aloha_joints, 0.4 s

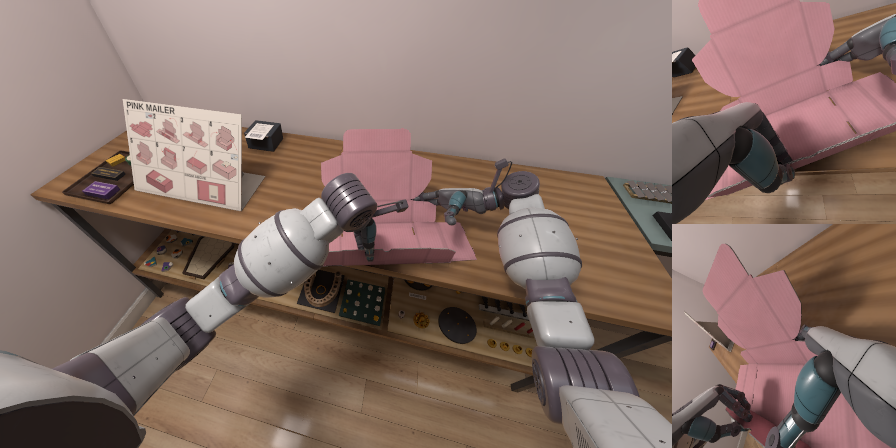R joints 55 18 -15 66 85 -95 28, 731 -93 82, -65 73 -21, 71 48 -52, 119, tips 21 -45 130, 30 160 130, 6 161 131. L joints 43 23 -37 120 22 -104 70, 590 39 54, -19 -28 -94, -91 -31 28, 0, tips 22 -37 153, 27 -54 152, 6 -57 152. Torso joints 516. Base. Head 14 49. Camera 165 20 636, 64 16 -75, 25 -97 0
[0.755, 0.405, -0.647, 2.088, 0.385, -1.821, 1.221, 0.00, 0.022, -0.037, 0.153, 0.027, -0.054, 0.152, 0.006, -0.057, 0.152, 0.956, 0.314, -0.260, 1.154, 1.481, -1.658, 0.481, 1.00, 0.021, -0.045, 0.130, 0.030, 0.160, 0.130, 0.006, 0.161, 0.131, 0.516, 0.000, 0.000, 0.000, 0.250, 0.851]

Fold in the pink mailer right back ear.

[0.754, 0.404, -0.650, 2.082, 0.382, -1.818, 1.221, 0.00, 0.027, -0.062, 0.145, 0.028, -0.045, 0.148, 0.006, -0.052, 0.150, 0.749, 0.356, -0.220, 1.513, 1.334, -1.424, 0.578, 1.00, 0.022, -0.045, 0.129, 0.030, 0.160, 0.130, 0.006, 0.160, 0.132, 0.515, 0.000, 0.000, 0.000, 0.250, 0.851]
